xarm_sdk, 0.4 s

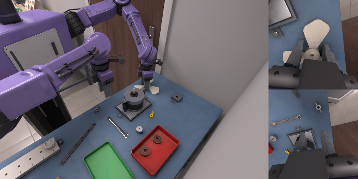R 356 59 128, 0 0 -100, -90 44 0, 36. L 458 294 15, 0 0 -100, -63 78 0, 49. Base. Camera 646 -289 544, -29 67 -68, 91 41 1
right.set_servo_cartesian([355.6, 58.5, 127.9, -180.0, 0.2, -116.4])
right.set_gripper_position(328)
left.set_servo_cartesian([457.7, 294.0, 14.5, 179.9, -0.1, -141.1])
left.set_gripper_position(442)
base.move(0.0, 0.0, 0.0)

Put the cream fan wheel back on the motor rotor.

right.set_servo_cartesian([309.9, 28.8, 44.1, -180.0, 0.1, -91.9])
left.set_servo_cartesian([457.8, 293.8, 14.5, 179.9, -0.1, -141.1])
